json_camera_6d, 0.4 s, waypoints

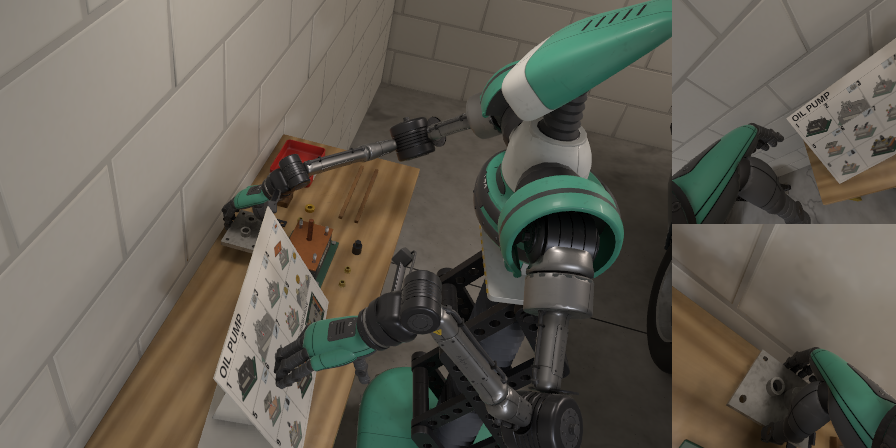R -211 13 1553, -8 73 68, -96 -25 15, 84, tips 15 -1 124, 21 97 126, 4 98 125, -12 98 122, -28 94 107. L -17 216 943, -11 74 67, 99 14 0, 96, tips 15 12 123, 21 -106 124, 4 -106 125, -13 -107 122, -28 -104 102. Base. Camera 1132, 11 -74 -67
{"right": {"position": [-0.211, 0.013, 1.553], "rotation": [-0.276, 0.639, -0.718, -0.958, -0.245, 0.150], "gripper": 0.084, "thumb": [0.015, -0.001, 0.124], "index": [0.021, 0.097, 0.126], "middle": [0.004, 0.098, 0.125], "ring": [-0.012, 0.098, 0.122], "little": [-0.028, 0.094, 0.107]}, "left": {"position": [-0.017, 0.216, 0.943], "rotation": [0.091, -0.661, 0.745, 0.990, 0.141, 0.004], "gripper": 0.096, "thumb": [0.015, 0.012, 0.123], "index": [0.021, -0.106, 0.124], "middle": [0.004, -0.106, 0.125], "ring": [-0.013, -0.107, 0.122], "little": [-0.028, -0.104, 0.102]}, "base": [0.000, 0.000, 0.000]}

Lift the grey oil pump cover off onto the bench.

{"right": {"position": [-0.215, 0.048, 1.580], "rotation": [-0.276, 0.638, -0.719, -0.957, -0.250, 0.146], "gripper": 0.069, "thumb": [0.015, 0.039, 0.121], "index": [0.021, 0.079, 0.127], "middle": [0.004, 0.084, 0.125], "ring": [-0.013, 0.091, 0.122], "little": [-0.028, 0.094, 0.107]}, "left": {"position": [-0.016, 0.216, 0.943], "rotation": [0.091, -0.661, 0.745, 0.990, 0.141, 0.004], "gripper": 0.096, "thumb": [0.015, 0.012, 0.123], "index": [0.021, -0.106, 0.124], "middle": [0.004, -0.106, 0.125], "ring": [-0.013, -0.107, 0.122], "little": [-0.028, -0.104, 0.102]}, "base": [0.000, 0.000, 0.000]}
